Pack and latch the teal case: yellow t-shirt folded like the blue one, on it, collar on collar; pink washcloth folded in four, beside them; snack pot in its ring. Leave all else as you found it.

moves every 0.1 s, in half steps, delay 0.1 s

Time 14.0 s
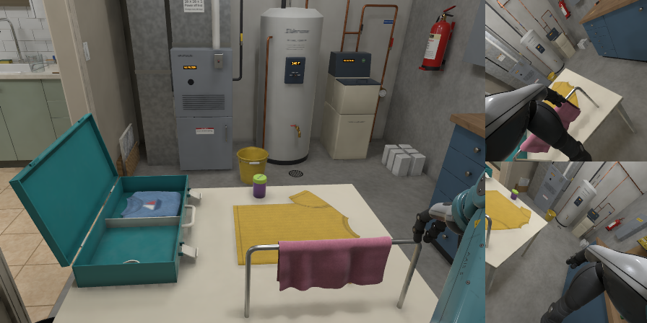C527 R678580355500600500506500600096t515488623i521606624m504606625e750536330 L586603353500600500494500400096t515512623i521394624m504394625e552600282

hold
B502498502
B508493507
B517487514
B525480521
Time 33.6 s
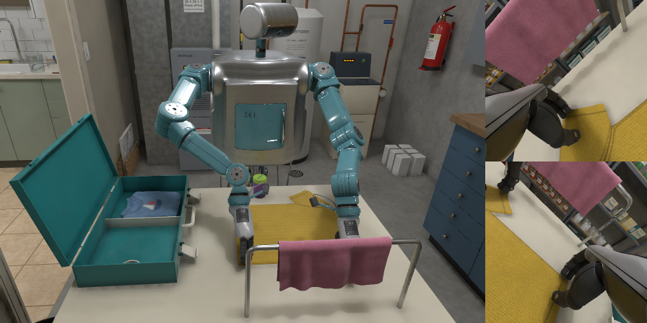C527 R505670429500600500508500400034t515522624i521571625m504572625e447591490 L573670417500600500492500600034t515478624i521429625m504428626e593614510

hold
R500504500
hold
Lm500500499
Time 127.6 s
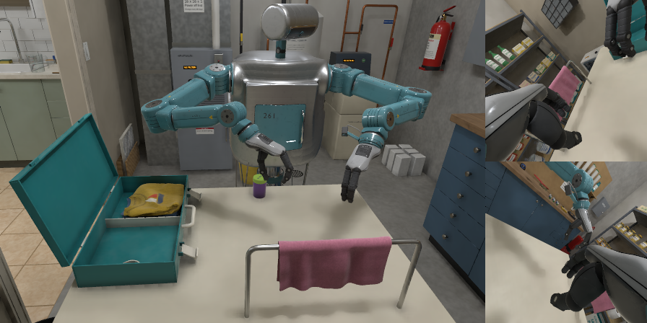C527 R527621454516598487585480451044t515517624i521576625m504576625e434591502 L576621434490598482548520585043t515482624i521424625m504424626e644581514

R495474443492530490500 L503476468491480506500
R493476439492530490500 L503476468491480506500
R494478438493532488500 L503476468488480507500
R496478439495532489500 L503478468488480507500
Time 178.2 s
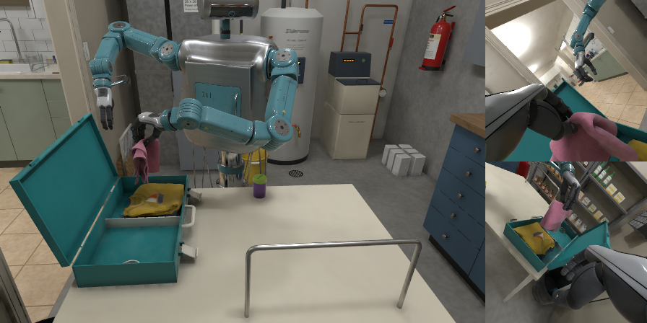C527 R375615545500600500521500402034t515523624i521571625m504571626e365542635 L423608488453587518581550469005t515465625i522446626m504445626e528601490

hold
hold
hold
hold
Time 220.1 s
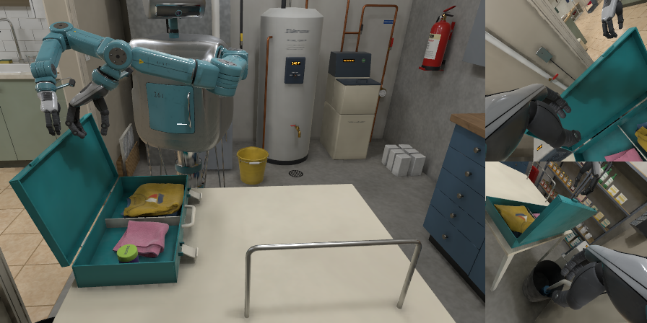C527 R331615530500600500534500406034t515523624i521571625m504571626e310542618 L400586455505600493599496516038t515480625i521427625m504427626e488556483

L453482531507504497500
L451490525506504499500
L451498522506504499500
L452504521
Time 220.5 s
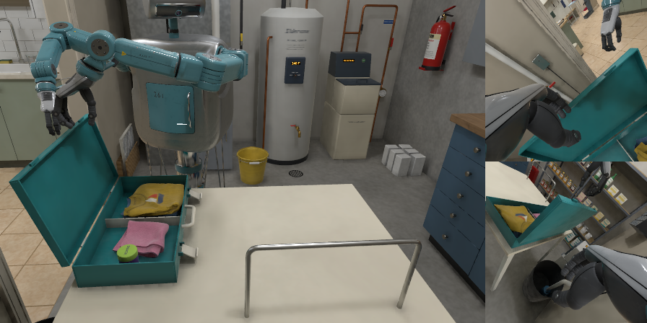C527 R331615530500600500534500406034t515523624i521571625m504571626e310542618 L388583462506600498599494511038t515480625i521427625m504427626e474553486

L452506518503502499500e457490517
L454508514503502499500e454484517
L455508513503502499500e455484520
L460512512e462488517
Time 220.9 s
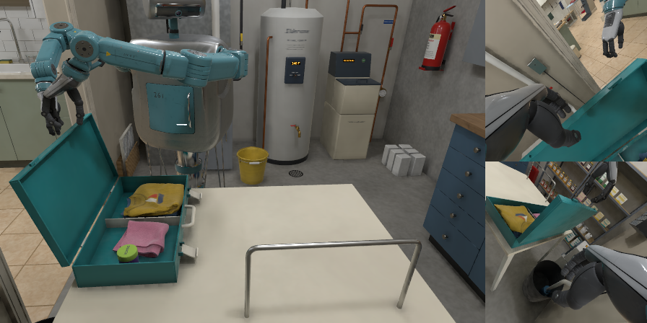C527 R331615530500600500533500406034t515523624i521571625m504571626e310542618 L379584465507600500599493510038t515480625i521427625m504427626e467551488

L467510509500502500500e464490517
L481508504e478490511
L492502502e492494504
hold
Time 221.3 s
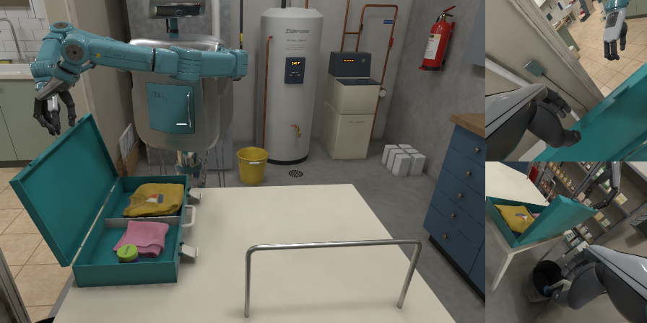C527 R331615530500600500534500406034t515523624i521571625m504571626e310542618 L373586467507600501599493509038t515480625i521427625m504427626e459548492

hold
hold
hold
L503506499
L504514501
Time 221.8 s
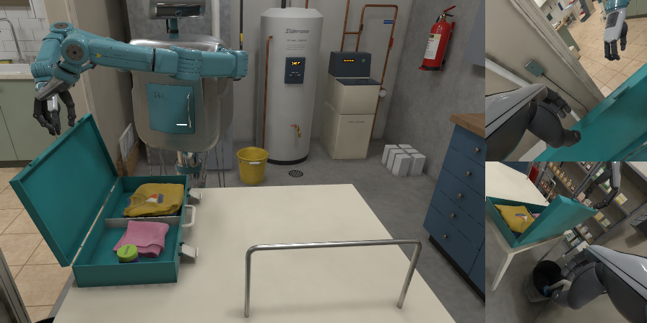C527 R331615530500600500534500406034t515523624i521571625m504571626e310542618 L373586467507600500599493509038t515480625i521427625m504427626e460548492

L504522501e509504494
L504526501e509502494
L506526499e513502495
L507528500
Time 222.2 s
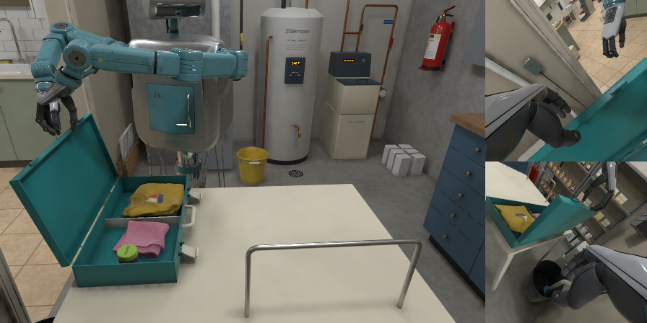C527 R331615530500600500534500406034t515523624i521571625m504571626e310542618 L374590467507600500599493509038t515480625i521427625m504427626e461549491

L507526500
L504526501
L504522501
L504518501
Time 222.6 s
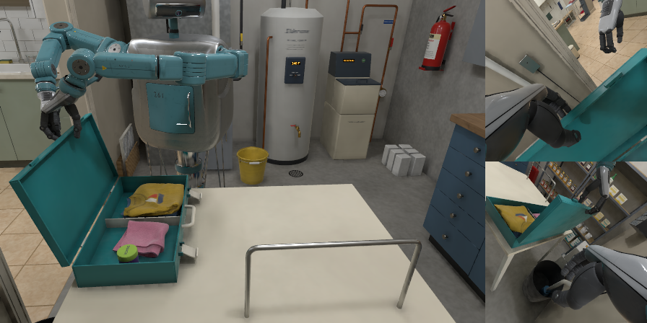C527 R331615530500600500534500406034t515523624i521571625m504571626e310542618 L375596467507600500599493509038t515480625i521427625m504427626e464551490

L503510499
hold
hold
L507498500501500503500
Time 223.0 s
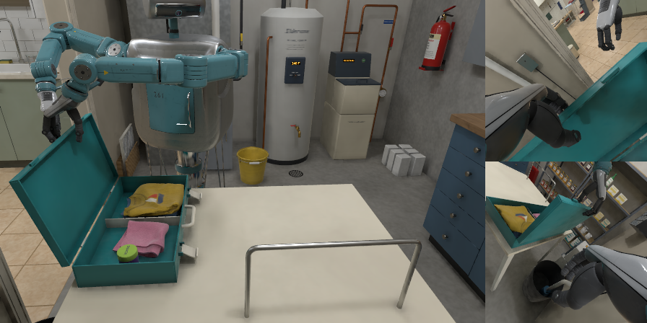C527 R331615530500600500534500406034t515523624i521571625m504571626e310542618 L376598467507600500599493509038t515480625i521427625m504427626e465553489

L516496501499500504500
L522496500499500504500
L523496501501500506500
L522496503500500507500
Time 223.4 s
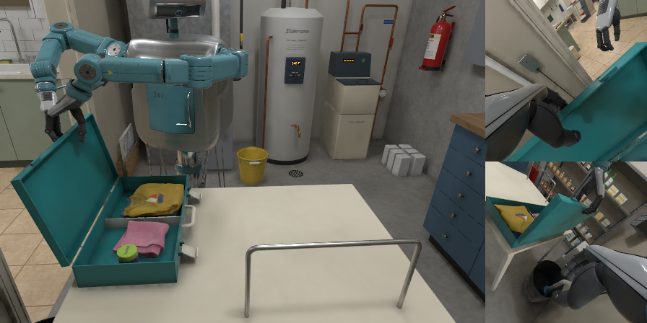C527 R331615530500600500534500406034t515523624i521571625m504571626e310542618 L379598467504600500600496509038t515480625i521426625m504427626e471553487

L525496502500500507500m500500499
L528498502500500507500
L528498502500500507500
L529498503499502509500
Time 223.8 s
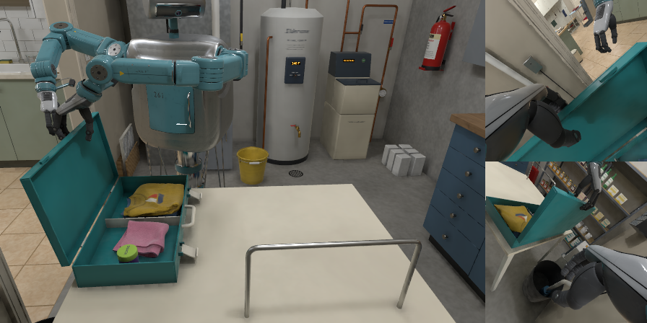C527 R331615530500600500534500406034t515523624i521571625m504571626e310542618 L384597468499600500600501509038t515480625i521426625m504426625e478554485

L529498503500500510500
L532500503500500510500
L534500504499500509500e551502496
L534502504499500509500
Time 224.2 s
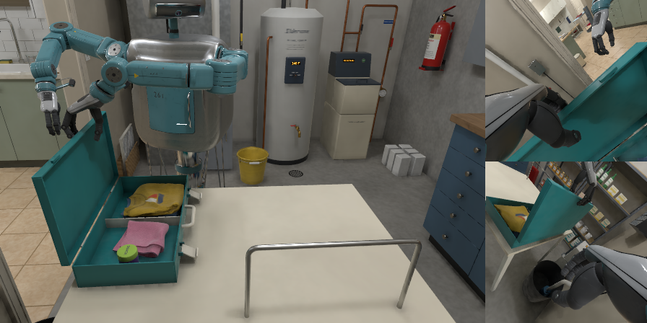C527 R331615530500600500534500406034t515523624i521571625m504571626e310542618 L390597468492600499599508509038t515480625i521426625m504426625e488556483

L535502502500500510500
L537504503500500510500
L537504503500500510500
L538506504500500510500
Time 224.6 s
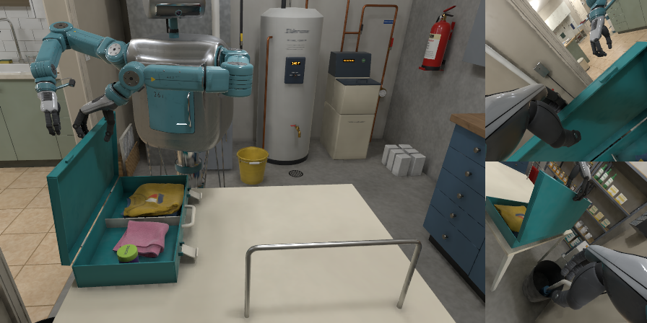C527 R331615530500600500534500406034t515523624i521571625m504571626e310542618 L398597469484599498598517509038t515480625i521426625m504426625e502558483

L538508502500500510500
L538510502499502512500
L538510504499502512500
L538510504499500512500
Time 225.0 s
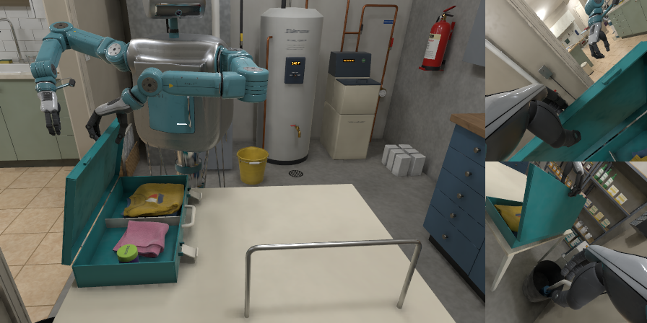C527 R331615530500600500534500406034t515523624i521571625m504571626e310542618 L406599470475597498597525508038t515480625i521426625m504426625e513563485

L539512503499500512500
L539516503500500510500e549514517
L539516503499500512500
L537516503499500512500
